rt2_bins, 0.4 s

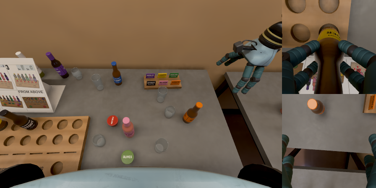R 422 -328 1126, -1 15 -99, 100 8 0, 112, tips 19 -66 131, 19 66 131, -19 66 131, -19 -66 131. L 325 709 961, 1 0 -100, -3 100 0, 25, tips 19 20 130, 19 -21 131, -19 -21 131, -19 21 131. Base. Head 0 57. Camera 123 2 1467, 54 0 -84, 0 -100 0

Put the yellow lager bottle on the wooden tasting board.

0 128 128 128 128 128 128 0 128 128 128 128 128 128 128 128 128 128 128 128 126 127 127 128 128 128 231 128 128 128 129 128 128 129 128 128 129 128 128 128 128 128 128 128
